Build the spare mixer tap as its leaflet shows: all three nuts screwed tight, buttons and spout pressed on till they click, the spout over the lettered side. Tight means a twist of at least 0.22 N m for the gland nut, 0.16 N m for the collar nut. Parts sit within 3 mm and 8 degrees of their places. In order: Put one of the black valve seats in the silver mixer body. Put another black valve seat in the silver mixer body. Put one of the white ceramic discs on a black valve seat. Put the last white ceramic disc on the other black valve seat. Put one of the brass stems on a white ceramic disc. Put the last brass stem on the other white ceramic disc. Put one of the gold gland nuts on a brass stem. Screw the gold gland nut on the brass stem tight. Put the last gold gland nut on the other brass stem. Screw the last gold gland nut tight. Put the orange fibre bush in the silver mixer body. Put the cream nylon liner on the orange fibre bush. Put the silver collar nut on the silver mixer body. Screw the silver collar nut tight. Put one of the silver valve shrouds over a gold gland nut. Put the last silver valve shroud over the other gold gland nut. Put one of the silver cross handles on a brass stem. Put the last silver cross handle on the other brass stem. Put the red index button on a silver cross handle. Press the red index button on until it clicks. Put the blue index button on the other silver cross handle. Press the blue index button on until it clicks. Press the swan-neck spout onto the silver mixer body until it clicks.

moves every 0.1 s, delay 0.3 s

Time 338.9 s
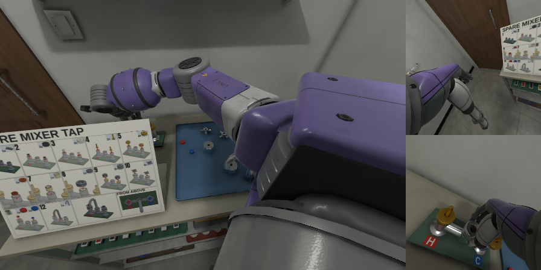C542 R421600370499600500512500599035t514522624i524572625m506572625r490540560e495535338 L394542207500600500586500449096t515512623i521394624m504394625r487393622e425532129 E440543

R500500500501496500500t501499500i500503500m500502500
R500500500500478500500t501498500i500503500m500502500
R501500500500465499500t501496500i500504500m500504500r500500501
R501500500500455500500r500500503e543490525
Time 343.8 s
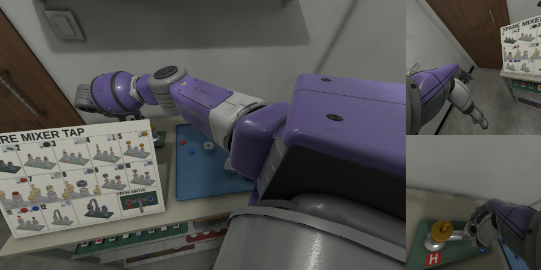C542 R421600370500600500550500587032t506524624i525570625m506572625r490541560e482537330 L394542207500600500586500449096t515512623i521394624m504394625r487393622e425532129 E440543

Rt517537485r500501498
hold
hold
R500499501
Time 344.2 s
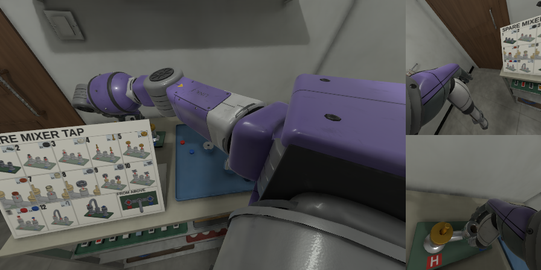C542 R421600370500600500552500585033t508524624i525571625m506572625r490542556e480538329 L394542207500600500586500449096t515512623i521394624m504394625r487393622e425532129 E440543

Rt516538485i497480494r500501500
hold
hold
Rt509520495i498490498m500490497
Rt499500500i499500500m500500501r500499500
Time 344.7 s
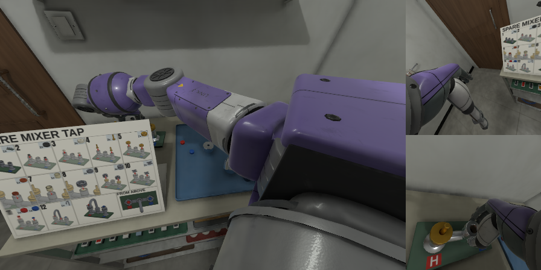C542 R421600370500600500552500585033t510523624i525571625m506571625r490543556e480538329 L394542207500600500586500449096t515512623i521394624m504394625r487393622e425532129 E440543

Rt500499500i500501500m500501500
R500499500t501499500i500502500m500502500
Rt501499500i500502500
Rt501499500i500503500m500502500
Rt503491500i499508500m500508500r500499504
Rt505491500i499508500r500498506
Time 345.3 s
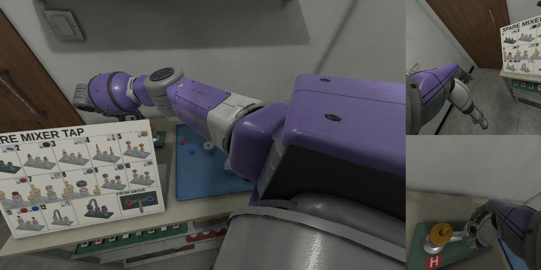C542 R421600370500600500553500585038t508520624i525572625m506573626r490543556e480538329 L394542207500600500586500449096t515512623i521394624m504394625r487393622e425532129 E440543

Rt504495500i499504500m500504499r500498506
Rt503500500r500499505
R500499500r500500504
R500498500
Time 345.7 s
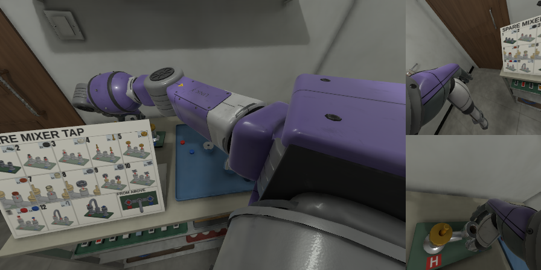C542 R421600370500600500553500585052t512513624i524580625m506580626r490541560e480538329 L394542207500600500586500449096t515512623i521394624m504394625r487393622e425532129 E440543

R500497500
R500498500
hold
hold
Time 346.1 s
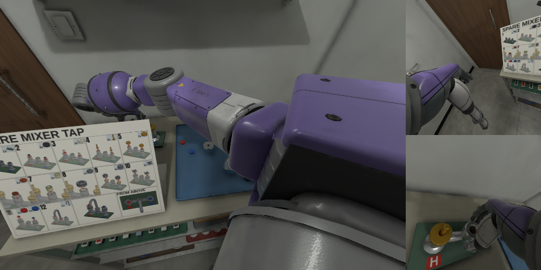C542 R421600370500600500553500585053t514513624i524581625m506580625r490540565e480538329 L394542207500600500586500449096t515512623i521394624m504394625r487393622e425532129 E440543

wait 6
R501488500500499500500
R502474499500497500500t501498500i500502500m500502500
R511466498500492500500e523475517
R521467496500487499500e539476524
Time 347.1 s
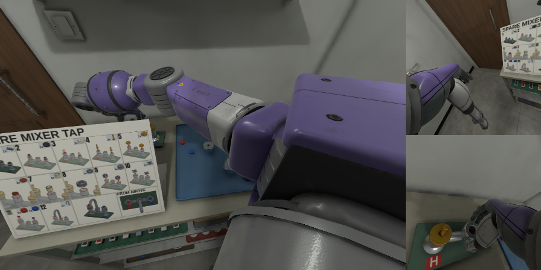C542 R421599370500600500553500585053t514513624i524581625m506580625r490540566e480537329 L394542207500600500586500449096t515512623i521394624m504394625r487393622e425532129 E440543

R534470495500484500500e551478528
R543475493500482500500
R548485492499484500500
R551495491499486499500
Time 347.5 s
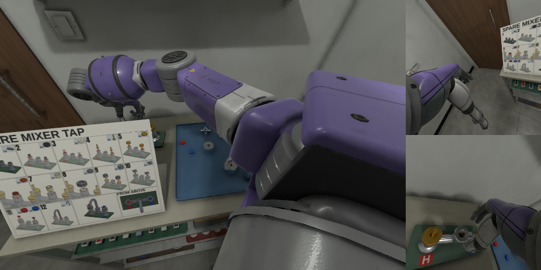C542 R425587370500600500543500590056t515511624i524582625m506582625r490540566e489529335 L394542207500600500586500449096t515512623i521394624m504394625r487393622e425532129 E440542

R546502493499486499500
R542506494499484499500
R541509493499482499500
R543511492499481500500
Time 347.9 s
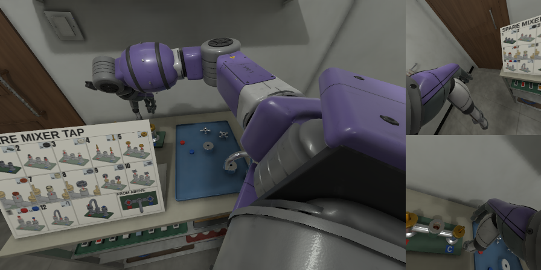C542 R444580366499600501522500598056t515511624i524582625m506582625r490540566e514526345 L394543207500600501586500449096t515512623i521394624m504394625r487393622e425532129 E440543

R546514492499481500500
R549516492500481500500
R548517492500481500500
R548518491500481500500
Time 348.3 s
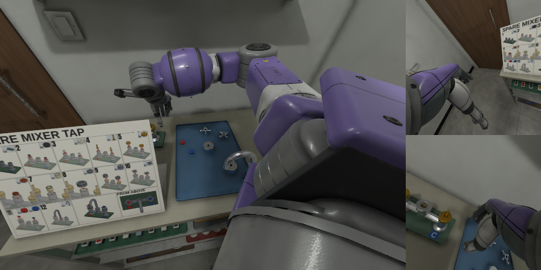C542 R464584363500600500494500600056t515511624i524582625m506582625r490540566e544530345 L394543207500600501586500449096t515512623i521394624m504394625r487393622e425532129 E441543

R545519492499481500500e560514466
R541518493499482500500e553514464
R536517494499482500500e544512463
R533516494500482500500e540506464
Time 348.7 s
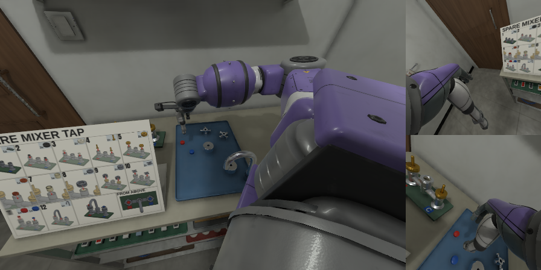C542 R481591360500600501470499595056t515511624i524582625m506582625r490540566e565534338 L394543207500600501586500449096t515512623i521394624m504394625r487393622e425532129 E440543

R533520494500485500500e533503466
R533524494500490500500e525501470
R523524497500494500500e516499481
R511520499500497500500e504500494
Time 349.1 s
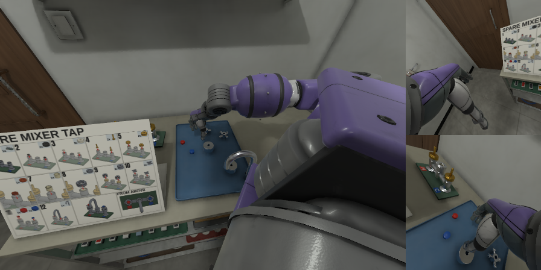C542 R497597357500600500446500584056t515511624i524582625m506582625r490540566e584538323 L394542207500600501586500449096t515512623i521394624m504394625r487393622e425532129 E440543

R503512500e501501499
R500505500
R500501500
R500500500
